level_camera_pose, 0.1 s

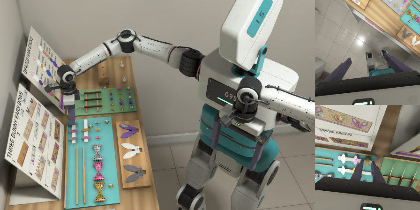R -350 1190 1286, 0 100 0, -16 0 99, 30. L 272 877 803, 0 100 0, -77 0 64, 128. Base. Camera 1235, 2 65 76, 100 -4 0
R413798572500600500484500599030 L568719451500600500423500564128 B500500500

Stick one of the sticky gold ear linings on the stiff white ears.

R413800572
